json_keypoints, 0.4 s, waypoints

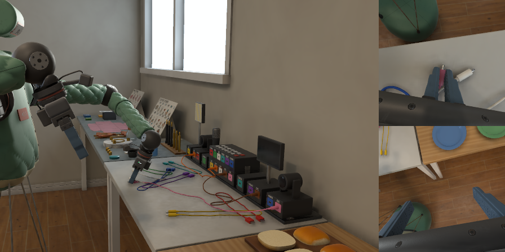R 394 -525 352, 41 8 -91, 20 -98 0, 110. L 527 252 15, -41 7 -91, 19 98 0, 11. Base. Camera 498 -1392 549, 17 97 -17, 99 -17 2
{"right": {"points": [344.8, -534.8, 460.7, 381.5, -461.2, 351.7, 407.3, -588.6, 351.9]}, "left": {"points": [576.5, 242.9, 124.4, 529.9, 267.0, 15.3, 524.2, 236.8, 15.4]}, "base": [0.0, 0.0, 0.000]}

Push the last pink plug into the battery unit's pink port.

{"right": {"points": [344.7, -534.7, 460.7, 381.4, -461.2, 351.8, 407.2, -588.6, 352.0]}, "left": {"points": [599.8, 248.0, 166.5, 549.3, 255.7, 57.5, 550.2, 235.7, 57.5]}}
